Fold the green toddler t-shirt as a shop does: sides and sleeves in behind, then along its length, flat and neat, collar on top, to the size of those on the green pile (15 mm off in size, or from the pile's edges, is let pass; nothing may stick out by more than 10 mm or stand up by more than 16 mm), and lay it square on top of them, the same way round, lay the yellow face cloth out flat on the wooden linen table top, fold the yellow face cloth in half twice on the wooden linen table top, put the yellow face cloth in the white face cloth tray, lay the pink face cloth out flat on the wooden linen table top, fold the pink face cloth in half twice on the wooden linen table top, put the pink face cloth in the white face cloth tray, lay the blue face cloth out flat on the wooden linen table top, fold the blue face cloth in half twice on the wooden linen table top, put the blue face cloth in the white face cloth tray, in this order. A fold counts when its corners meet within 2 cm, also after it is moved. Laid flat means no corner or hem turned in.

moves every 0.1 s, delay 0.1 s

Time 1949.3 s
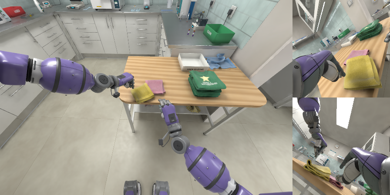C551 R514612329475541588489409539012t515528624i515566625m506543574r490540566e575597222 L474607359523593527441536428000t508453621i519455623m506457572r490459564e404524292 E500552

L507497502497503503500t504511502i500487503
L507498502497503502500i500496500
L507498503498503502500t501509501i498491500
L506499502498503502500t501500500i499497499
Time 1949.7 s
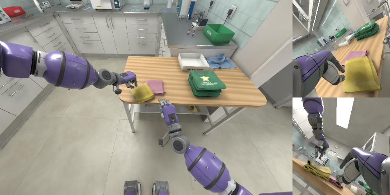C551 R514612329475541588489409539012t515528624i515566625m506543574r490540566e575597222 L476606359520595523437531429000t512465623i519444627m506456574r490459566e407521294 E500552

L507498502498503503500t501504500i498493499
L507498502497503503500t501498500i499501498
L508497502497503503500t501504500i498495499
L507498502498502502500t501502501
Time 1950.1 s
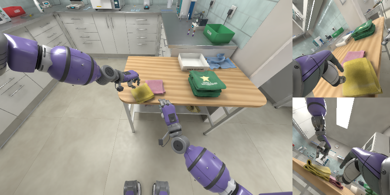C551 R514612329475541588489409539012t515528624i515566625m506543574r490540566e575597222 L479606360518596519433526431006t513469624i517439626m506456574r490459566e412518296 E500552

L507498502498503502500t501507501i498492500
L506498502497503503500t501502501i499497500
L507498502497503503500t501506500i500494500
L507498502498503502500t501501500i500499500
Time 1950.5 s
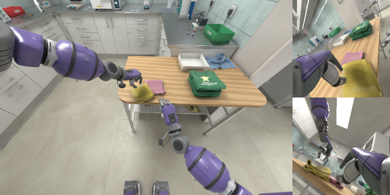C551 R514612329475541588489409539012t515528624i515566625m506543574r490540566e575597222 L482605361515598515429522433014t515473625i515433626m506456574r490459566e416516298 E500552

L507499502498503502500t500506500i500494500
L507499502498503503500t500501500i500499500
L507498502497503503500t500506500i500494500
L507498502497503502500t500501500i499499500
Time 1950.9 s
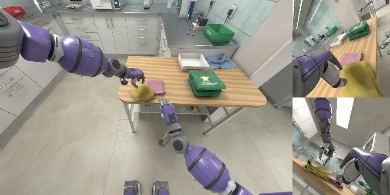C551 R514612329475541588489409539012t515528624i515566625m506543574r490540566e575597222 L485605361512599512426517435020t515477625i515429626m506456574r490459566e421514300 E500552

L507499502498503502500t500506500i499494500
L507501502498504503500t500501500i500499500
L507502503498505503500t500506500i500494500
L506502503498505503500t500501500i500500499
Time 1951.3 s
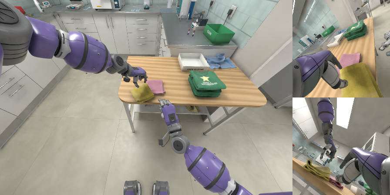C551 R514612329475541588489409539012t515528624i515566625m506543574r490540566e575597222 L487604362509599508422512438026t515481625i515424626m506456574r490459566e426514301 E500552

L506502503499505502500t500506500i500495500
L506501503499504502500t500501500i500499500
L507502502498504502500t500507500i500493500
L507501502498505503500t500502500i500498500
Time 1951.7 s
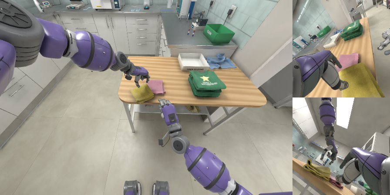C551 R514612329475541588489409539012t515528624i515566625m506543574r490540566e575597222 L490605363506600504418507444032t515485625i515421626m506456574r490459566e430516302 E500552

L507502502498505503500t500507500i500494500
L507501503499505503500t500502500i500498500
L506502503498505502500t500507500i500493500e507509502
L506503502498504502500t500511500i500490500e505511502
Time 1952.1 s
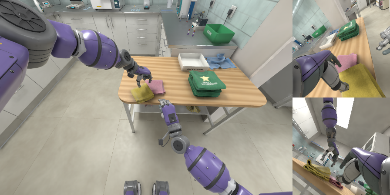C551 R514612329475541588489409539012t515528624i515566625m506543574r490540566e575597222 L492606364502600502414503449040t515491625i515416626m506456574r490459566e434517303 E500552

L503509501499502502500t500512500i500488500e501514501
L502513501500501501500e500517501
L500519500e499520501
L500518500e499518500
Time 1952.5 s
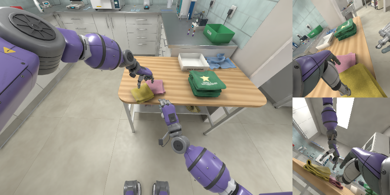C551 R514612329475541588489409539012t515528624i515566625m506543574r490540566e575597222 L494609365500600500412500453058t514503625i515403626m506456574r490459566e435523304 E500552

L500514500e499515500
L500508500
L499507500
L500506500
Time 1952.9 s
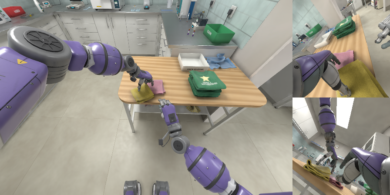C551 R514612329475541588489409539012t515528624i515566625m506543574r490540566e575597222 L494614364500600500412500453060t515504625i515402626m506456574r490459566e435529304 E500552

L500506500
L501505500
L500506500
L500506500
